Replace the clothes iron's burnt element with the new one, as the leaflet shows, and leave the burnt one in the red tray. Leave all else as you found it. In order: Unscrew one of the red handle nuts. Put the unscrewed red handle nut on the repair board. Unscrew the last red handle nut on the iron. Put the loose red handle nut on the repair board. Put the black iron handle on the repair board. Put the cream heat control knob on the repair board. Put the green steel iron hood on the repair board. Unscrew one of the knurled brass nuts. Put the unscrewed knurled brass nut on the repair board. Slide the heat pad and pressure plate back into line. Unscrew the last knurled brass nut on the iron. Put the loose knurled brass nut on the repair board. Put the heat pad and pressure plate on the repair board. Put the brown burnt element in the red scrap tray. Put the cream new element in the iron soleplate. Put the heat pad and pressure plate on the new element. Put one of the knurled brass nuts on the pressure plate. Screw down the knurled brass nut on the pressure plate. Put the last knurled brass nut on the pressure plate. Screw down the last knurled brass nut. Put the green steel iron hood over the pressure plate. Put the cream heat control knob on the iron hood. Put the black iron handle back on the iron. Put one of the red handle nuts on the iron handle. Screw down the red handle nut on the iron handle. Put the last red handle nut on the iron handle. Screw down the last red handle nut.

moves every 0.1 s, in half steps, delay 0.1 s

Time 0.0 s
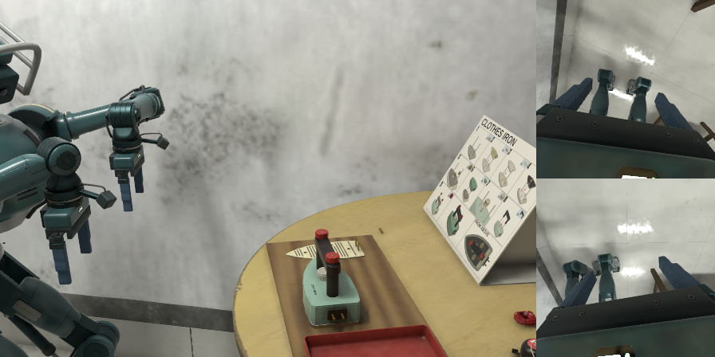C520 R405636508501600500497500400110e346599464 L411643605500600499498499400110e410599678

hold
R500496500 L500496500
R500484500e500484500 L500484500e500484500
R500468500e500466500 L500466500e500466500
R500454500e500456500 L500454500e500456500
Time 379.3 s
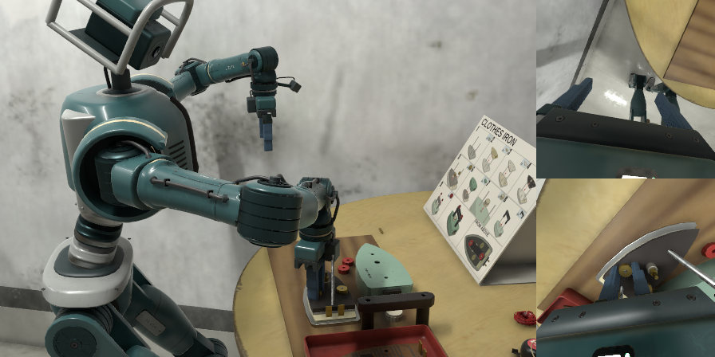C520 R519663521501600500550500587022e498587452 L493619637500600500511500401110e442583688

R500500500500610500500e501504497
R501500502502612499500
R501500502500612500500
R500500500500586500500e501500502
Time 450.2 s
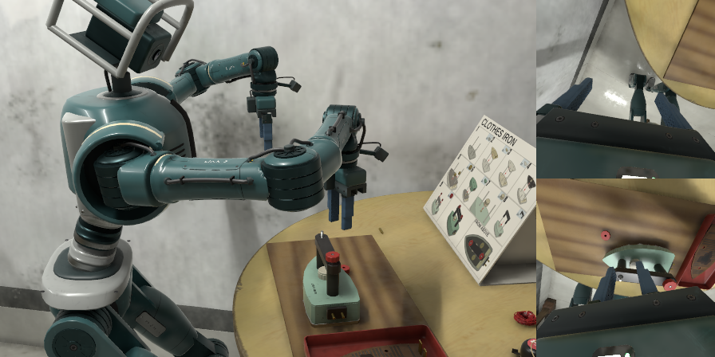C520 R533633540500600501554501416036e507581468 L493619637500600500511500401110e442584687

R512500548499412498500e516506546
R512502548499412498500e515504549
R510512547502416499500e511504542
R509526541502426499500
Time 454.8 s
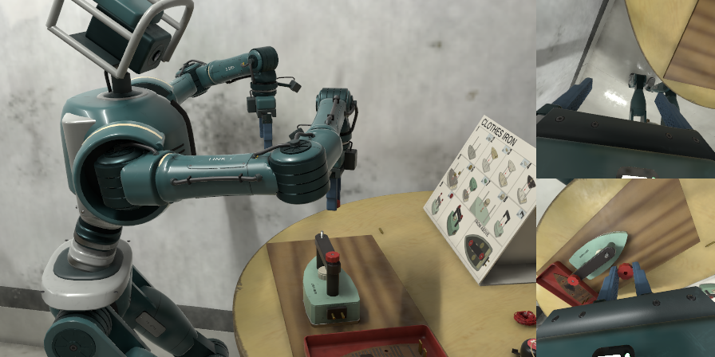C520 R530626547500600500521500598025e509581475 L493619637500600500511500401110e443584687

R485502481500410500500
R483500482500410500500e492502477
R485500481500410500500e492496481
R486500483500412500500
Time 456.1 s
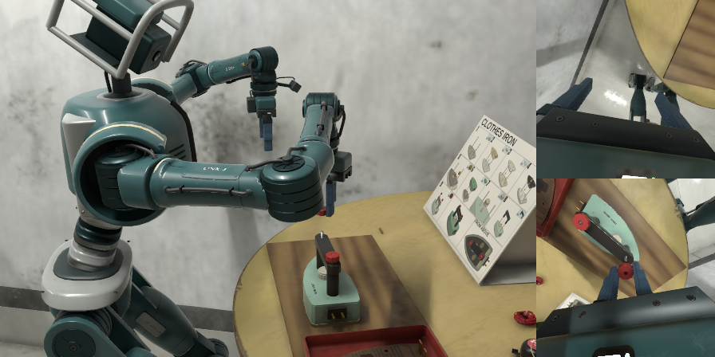C520 R524627539501600500412501547025e506584466 L493619637500600500511500401110e443585687

R501544502
R501536502500498500500
R500526500
R500518500
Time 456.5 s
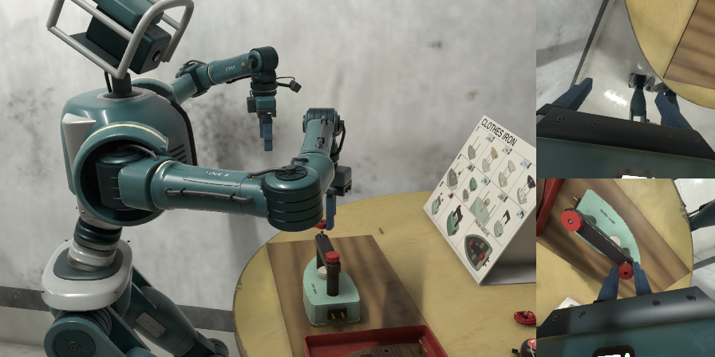C520 R524635539501600500411501546025e506588466 L493619637500600500511500401110e443585687

R500512500
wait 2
R500500500
hold
R500504500
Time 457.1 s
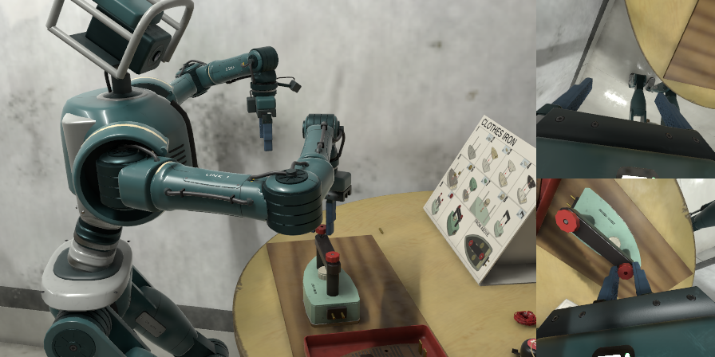C520 R524637539501600500411501546025e506589466 L493619637500600500511500401110e443585687

R500510500
R500512500500526500500
R500506500500572500500e500496500
R500504500500602500500
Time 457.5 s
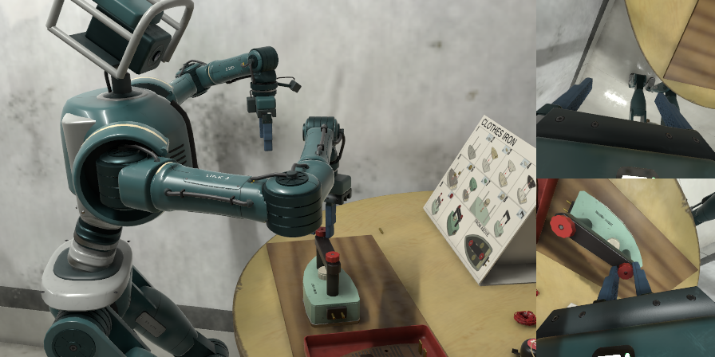C520 R524638539501600500419501559025e506590466 L493619637500600500511500401110e443585687

R500504500500612500500
R500504500500614500500
R500504500500614500500e501498502
R500504500500614500500
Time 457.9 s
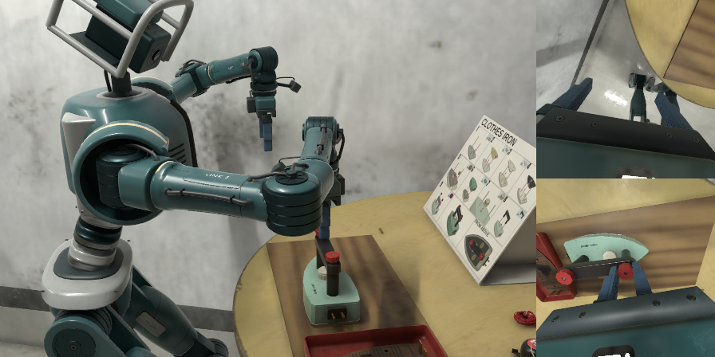C520 R524638539501600500490500599025e506590466 L493619637500600500511500401110e442584687

R500504500500614500500
R500502500500614500500
R500502500501614502500e501498502
R500502500501614502500
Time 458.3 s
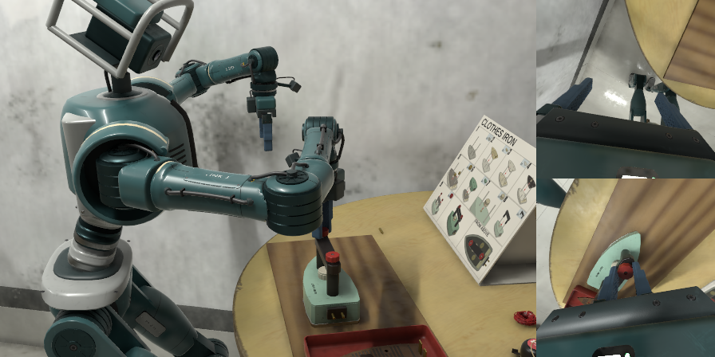C520 R524638539501600500569499573025e506590466 L493619637500600500511500401110e442584687

R500502500500614500500
R499502498500614500500
R499502498500614500500e501496497
R499502498500614500500
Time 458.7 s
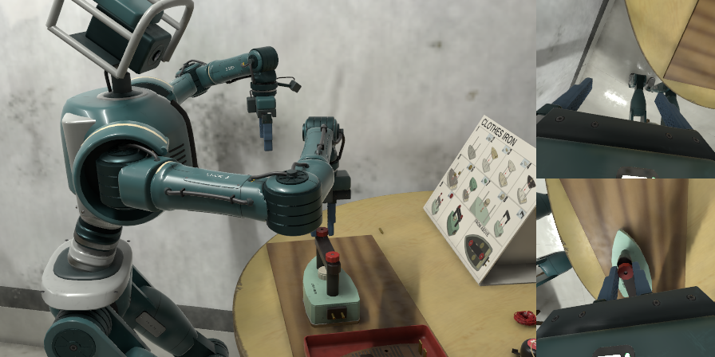C520 R524638539501600500600499496025e506590466 L493619637500600500511500401110e443585687

R500502500500614500500
R500502500501612502500
R499502498501612502500e502498499
R499502498500614500500
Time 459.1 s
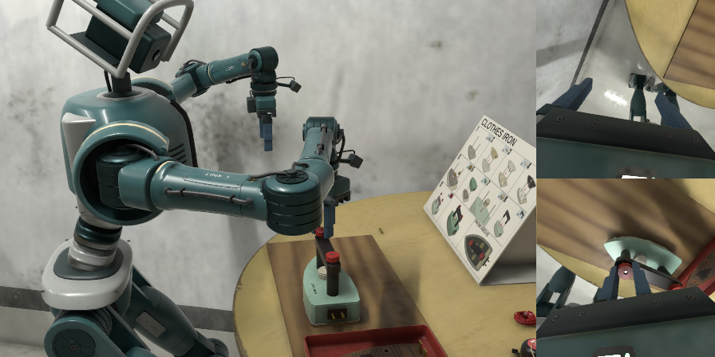C520 R524639539501600500562499422024e506590466 L493619637500600500511500401110e443584687

R499502498500614500500
R500500500501614502500
R498500501501614502500e502498499
R498500501500614500500
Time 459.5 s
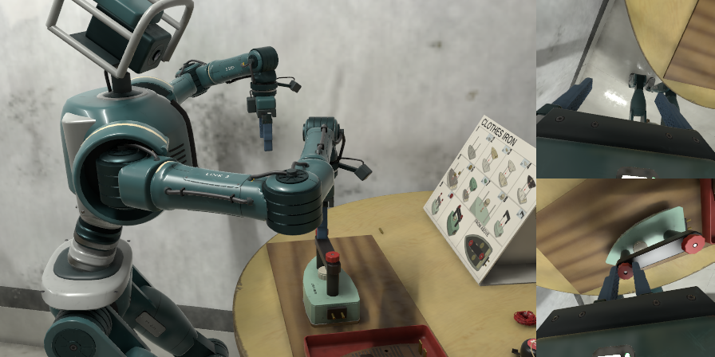C520 R524639539501600500481500402024e506590466 L493619637500600500511500401110e442584687

R498500501500614500500
R498500501501588502500e501498497
R498500501500542500500
hold
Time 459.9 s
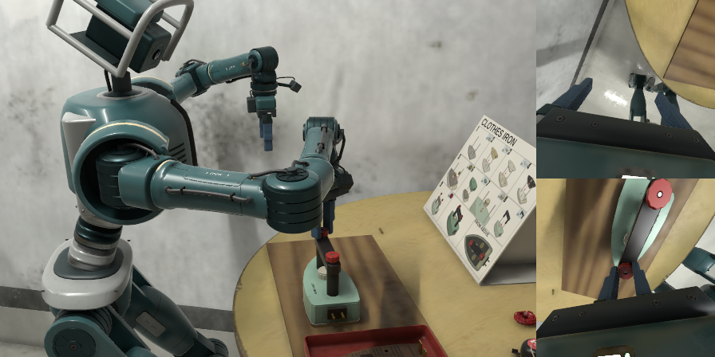C520 R524639539501600500422500438024e506589466 L493619637500600500511500401110e442584687

hold
R498500501500500500510
R498500501501500502509
R500500500
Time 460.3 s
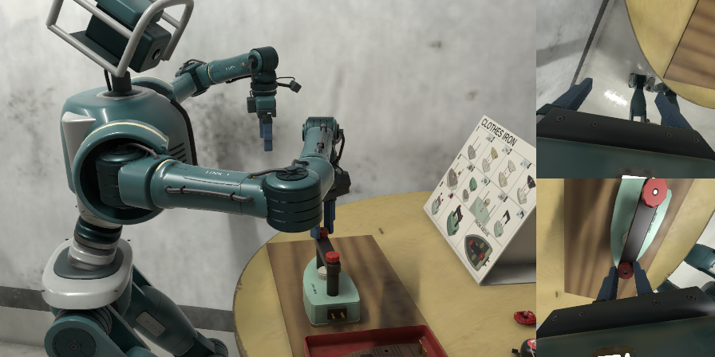C520 R523639539501600500421501439031e506589466 L493619637500600500511500401110e442584687

hold
R502500499500492500500
R500500500499452498500
R500500500499410498500
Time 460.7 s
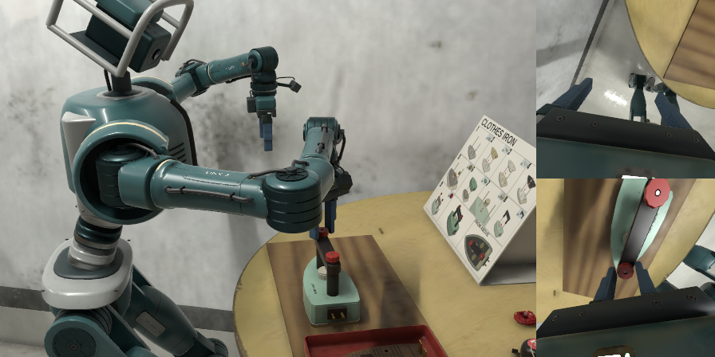C520 R524639539501600500425500434033e506589466 L493619637500600500511500401110e442584687

R500500500500390500500
R500500500500386500500e502498499
R500500500500386500500
R500498500500386500500
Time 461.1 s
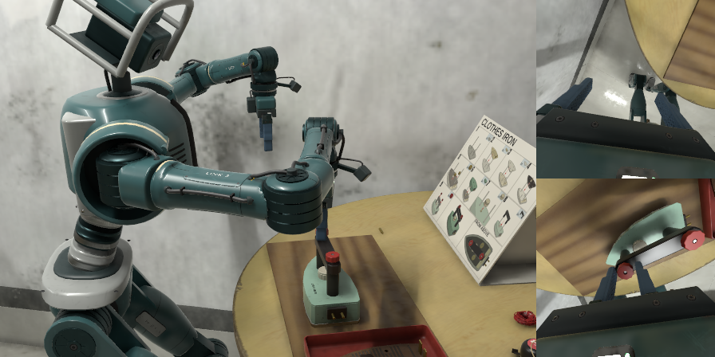C520 R524639539501600500497500400033e506589466 L493619637500600500511500401110e442584687

R500500500500386500500e502500499
R500500500500388500500
R500500500500388500500
R500500500500386500500e502498499
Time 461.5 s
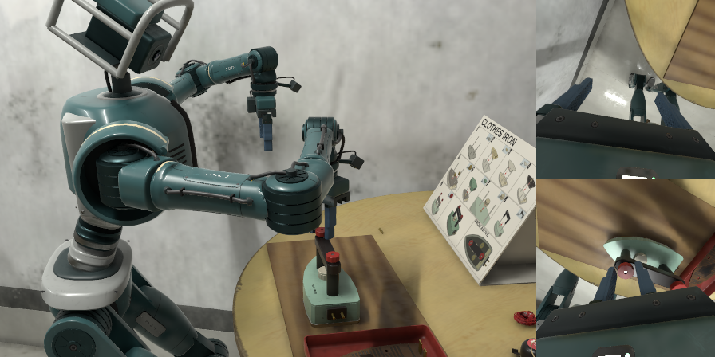C520 R524638539501600500574499432033e506589466 L493619637500600500511500401110e442584687

R500500500500386500500
R500500500500386500500
R500500500500386500500
R500500500499386498500e501496502
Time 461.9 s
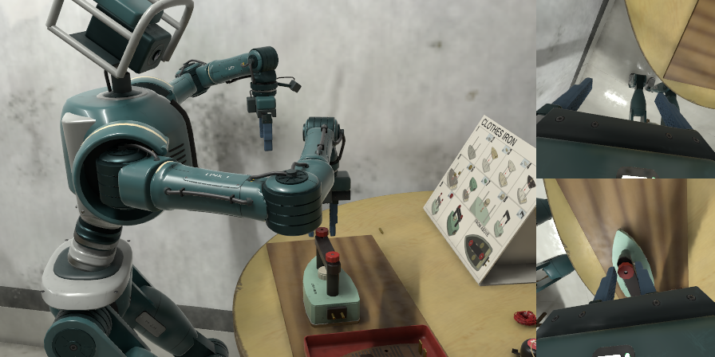C520 R524639539501600500599499512033e506590466 L493619637500600500511500401110e442584687

R500500500499388498500
R500500500500388500500
R500500500500386500500
R500500500500386500500e501498502
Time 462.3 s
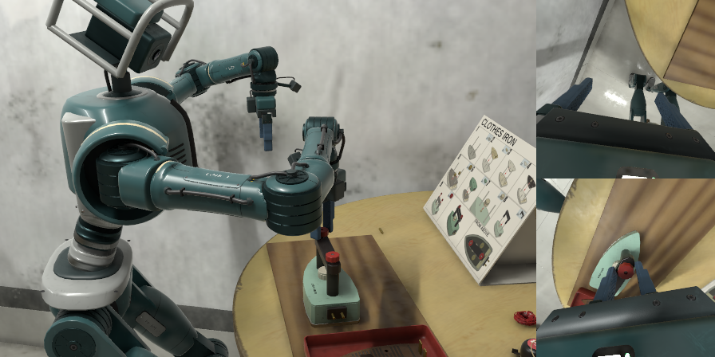C520 R524639539501600500556500583033e506590466 L493619637500600500511500401110e442584687

R500500500500388500500
R500500500500386500500
R500500500500386500500e501498502
R500500500500386500500
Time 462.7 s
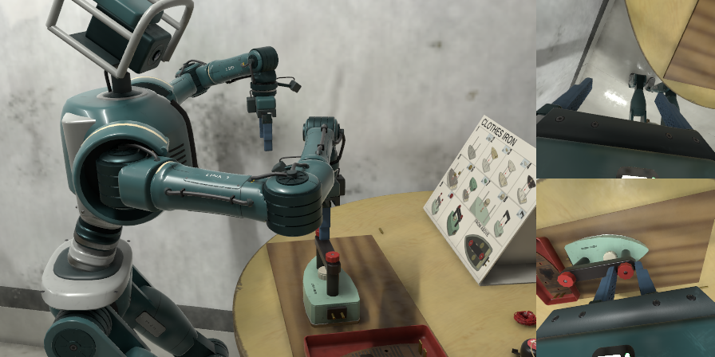C520 R524639539501600500474500596033e506590466 L493619637500600500511500401110e442584687

R500500500500388500500
R500500500500396500467
R500500500502434499500
R500500500502476499500
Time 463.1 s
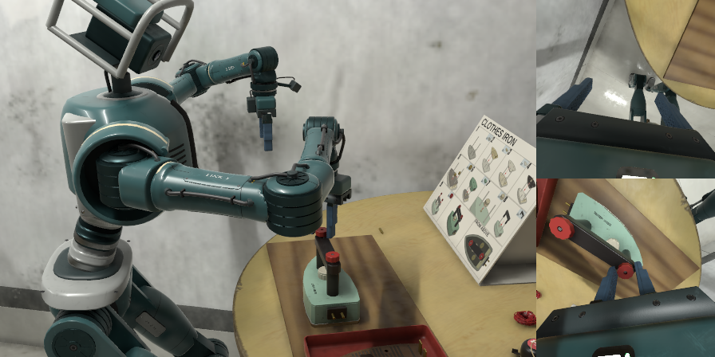C520 R524638539501600500413501550027e506590466 L493619637500600500511500401110e443584687

R500500500500496500500e501492502
R500500500500508500500
R500500500500548500500
R500502500500590500500
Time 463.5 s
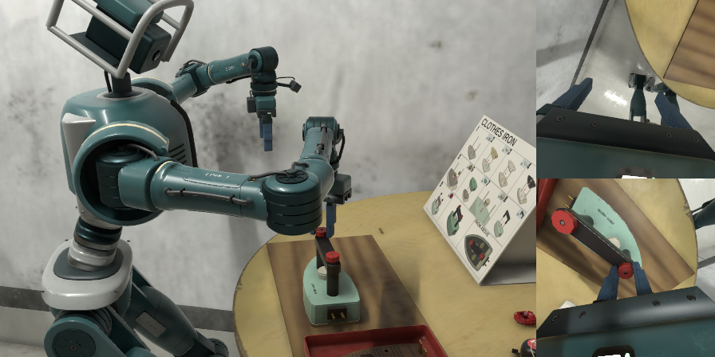C520 R524638539501600500414501552026e506590466 L493619637500600500511500401110e443585687

R500502500500610500500
R500500500500614500500e501496502
R500500500500614500500
R500502500500614500500
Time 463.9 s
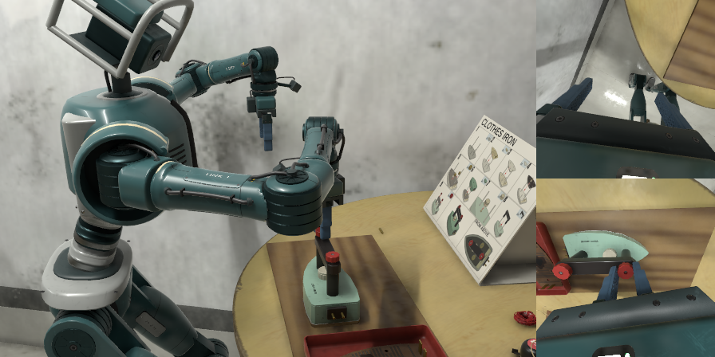C520 R524638539501600500479500598026e506590466 L493619637500600500511500401110e443584687

R500502500500614500500
R500502500500612500500e501498502
R500502500500612500500
R500500500500614500500
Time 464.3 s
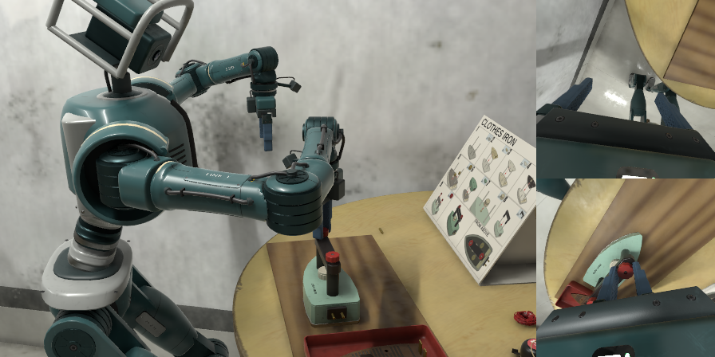C520 R524639539501600500560500580026e506590466 L493619637500600500511500401110e442584687

R500500500500614500500e501496497
R500502500500614500500
R500502500500614500500
R500502500500614500500
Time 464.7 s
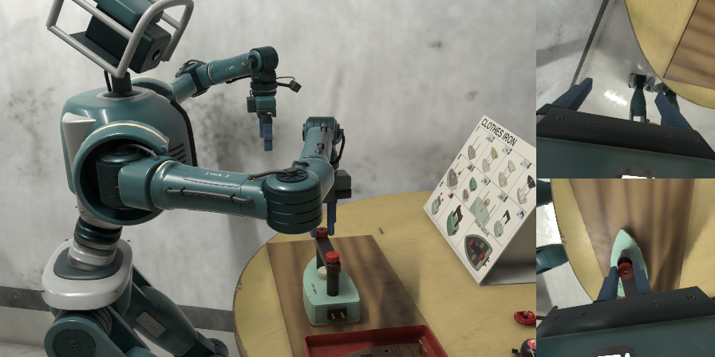C520 R524639539501600499600499506026e506589466 L493619637500600500511500401110e443584687

R500500500500614500500e501498497
R500500500500612500500
R500500500500612500500
R500502500502614499500e501498497
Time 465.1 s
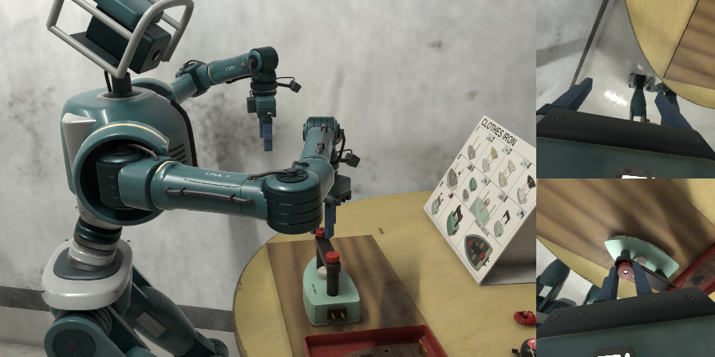C520 R524639539501600499570499429026e506589466 L493619637500600500511500401110e442585687

R500502500500614500500
R500502500500614500500
R500500500500614500500
R500500500500614500500e501498497
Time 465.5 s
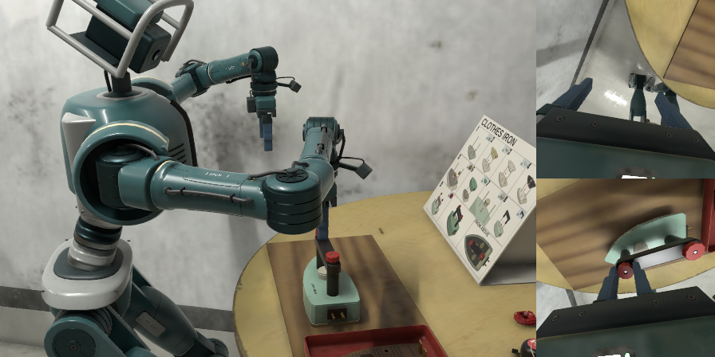C520 R524639539501600500492500400026e506589466 L493619637500600500511500401110e442584687

R500500500500614500500
R500502500500606500500
R500500500500566500500
hold
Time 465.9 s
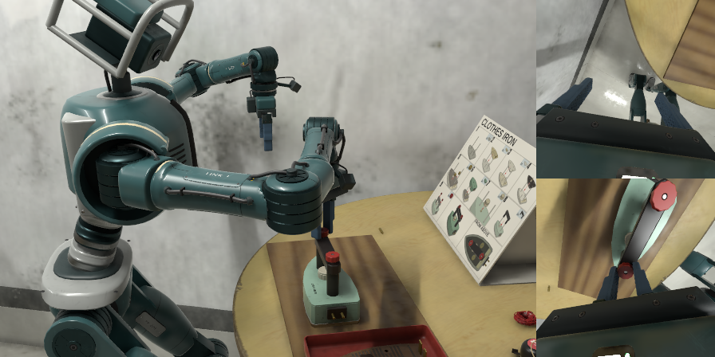C520 R524639539501600500423500436026e506589466 L493619637500600500511500401110e442584687

hold
R500500500500500500500
hold
R500500500500500500510
R500500500500500500507
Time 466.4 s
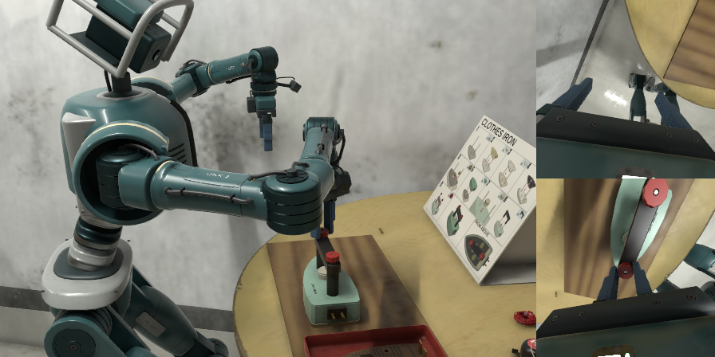C520 R524639539501600500421500439026e506589466 L493619637500600500511500401110e442584687

hold
hold
R500500500500492500500
R500500500500452500500e501496497
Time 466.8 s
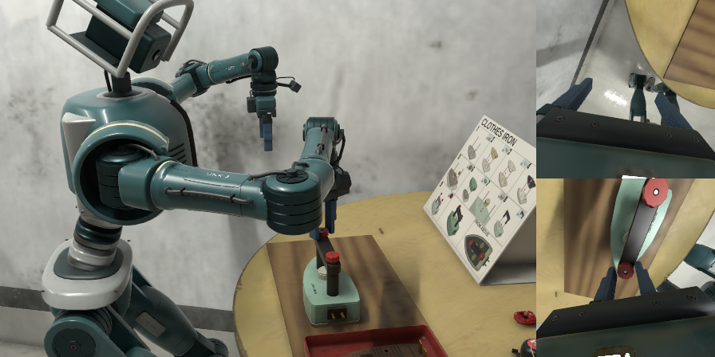C520 R524639539501600500421500438033e506589466 L493619637500600500511500401110e442584687

R500500500500410500500
R500500500500392500500
R500500500500388500500e502500499
R500500500500386500500
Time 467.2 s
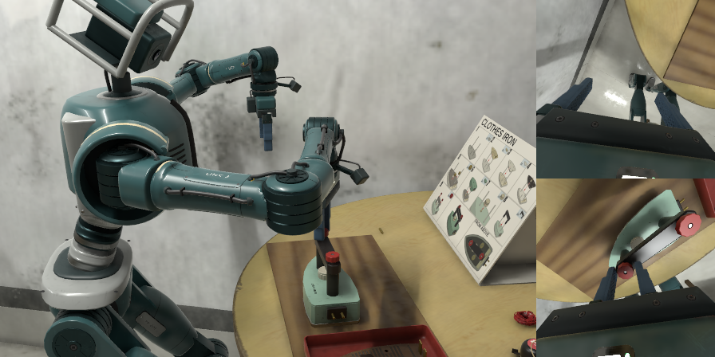C520 R524639539501600500476500403033e506590466 L493619637500600500511500401110e442584687

R500500500500386500500
R500500500500386500500e502498499
R500500500500386500500
R500500500500386500500
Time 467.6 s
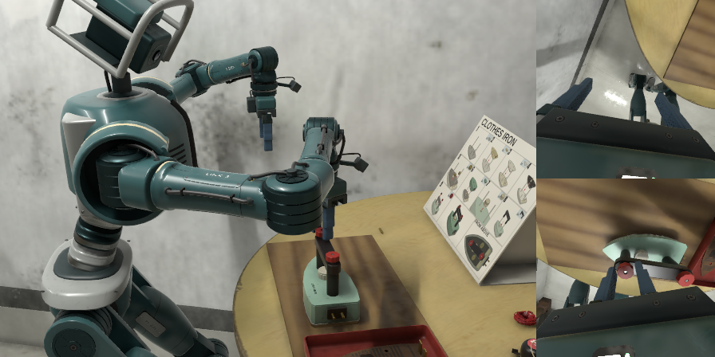C520 R524639539501600500558499418033e506589466 L493619637500600500511500401110e442584687

R500500500500386500500e501500502
R500500500500388500500
R500500500500388500500
R500500500500386500500e501498502
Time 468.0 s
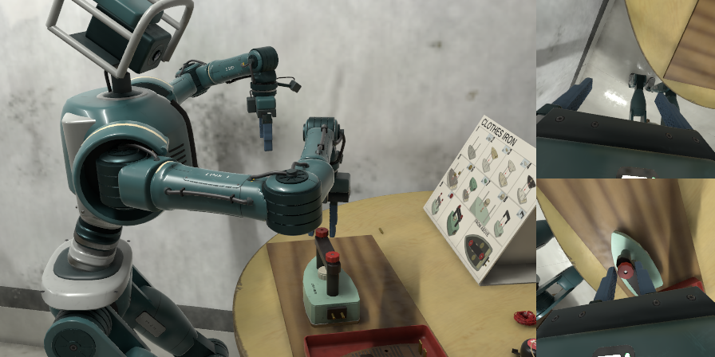C520 R524639539501600500600499490033e506590466 L493619637500600500511500401110e442584687

R500502500500386500500
R500500500500386500500
R500500500500386500500e501498502
R500500500502388499500
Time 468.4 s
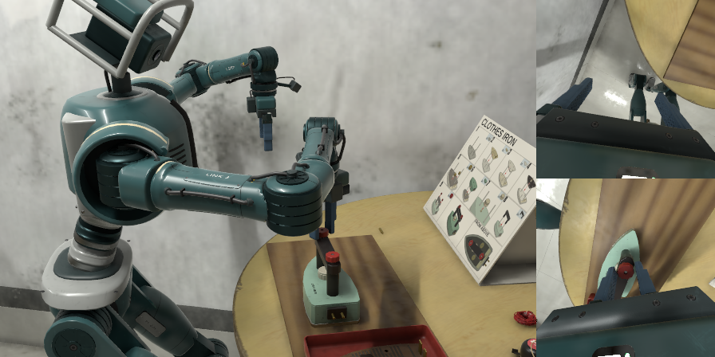C520 R524639539500600500572500569033e506590466 L493619637500600500511500401110e442584687

R500500500502388499500
R500500500499388498500
R500500500499386498500e501496502
R500500500500386500500
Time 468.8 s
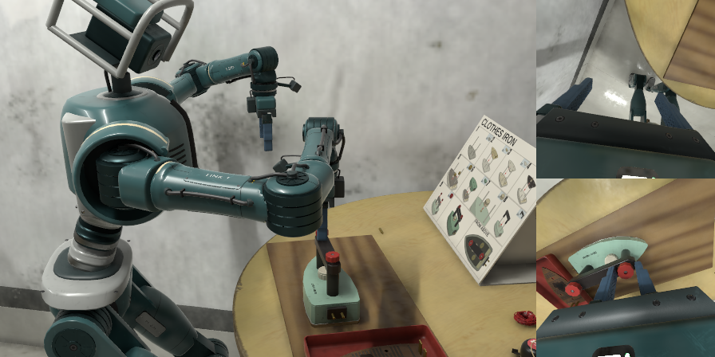C520 R524639539501600500495500600033e506590466 L493619637500600500511500401110e442584687

R500500500500386500500
R500500500500386500500
R500500500500394500467e501494502
R500500500500434500500
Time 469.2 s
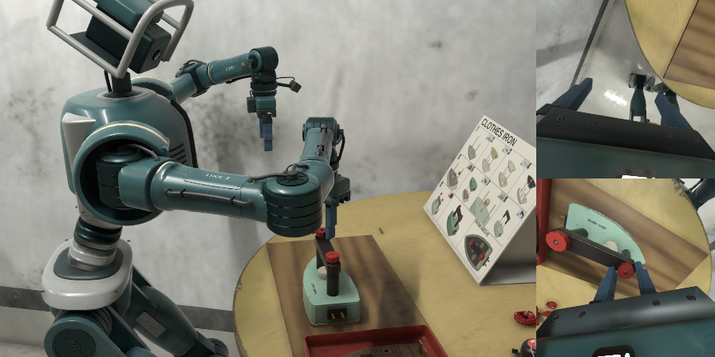C520 R524639539501600500421501562033e506590466 L493619637500600500511500401110e442584687

R500500500500478500500
hold
R500500500500508500500
R500500500500548500500
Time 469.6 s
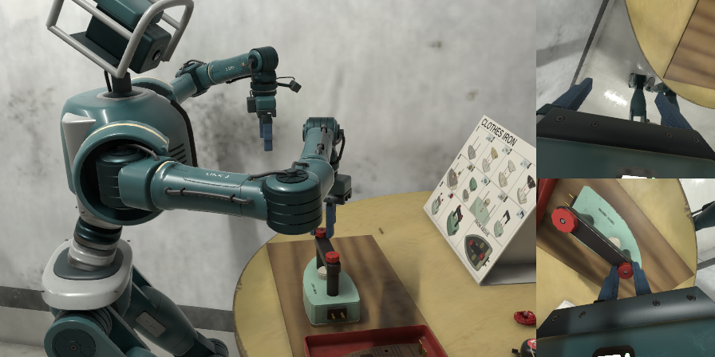C520 R524639539501600500411501546024e506589466 L493619637500600500511500401110e442584687

R500500500500590500500
R500500500500610500500
R500500500500614500500
R500500500500614500500e501494497
